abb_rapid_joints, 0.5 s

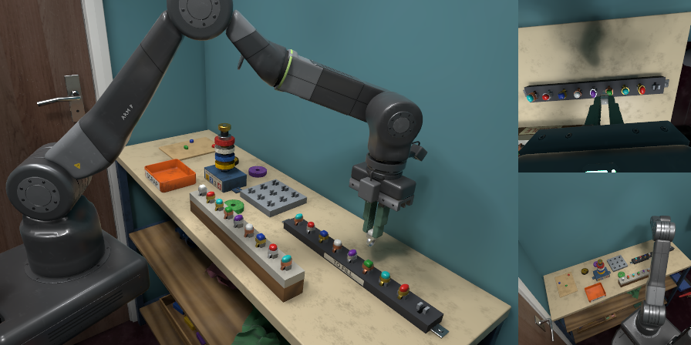R joints 47 49 60 0 71 -33, 430 -499 113, 0 0 -100, -25 -97 0, 13. Torso joints 427. Base. Camera -222 -729 541, 71 56 -43, 63 -78 3
MoveAbsJ [47.4,49.5,60.0,0.1,70.7,-33.1], vmax, fine, tool0;
g_MoveTo 12.7;
Set_torso [427.0];
Set_base [0.0,0.0,0.0];

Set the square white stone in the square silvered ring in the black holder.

MoveAbsJ [56.0,59.8,42.3,0.0,77.9,-41.4], vmax, fine, tool0;
g_MoveTo 0.3;
Set_base [-0.1,-0.1,0.0];
